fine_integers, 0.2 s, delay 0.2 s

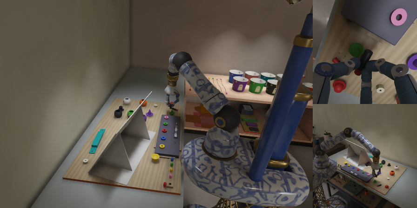R 316 -495 89, 1 -1 -100, 100 -1 1, 7, tips 0 -17 146, 8 6 144, -5 6 146. Base. Camera 291 823 787, 8 -88 -47, -99 -12 6
31558,-49523,8947,22207,22047,-37,745,0,-1673,14636,818,594,14370,-524,648,14588,0,0,0

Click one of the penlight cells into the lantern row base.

29385,-39744,8988,22267,22126,-26,0,0,-473,14136,204,-32,13964,376,-451,13888,-9,-4,0
